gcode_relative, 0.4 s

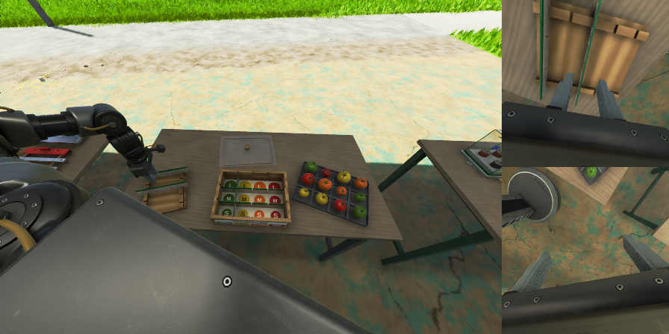R 461 -370 549, 0 0 -100, 91 -42 0, 110. L 300 585 132, 0 0 -100, -77 -64 0, 36. Base. Head 26 52. Camera 118 33 719, 55 27 -79, 44 -90 0

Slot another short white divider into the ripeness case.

T2 G91 G1 X0.3 Y0.1 Z-32.6
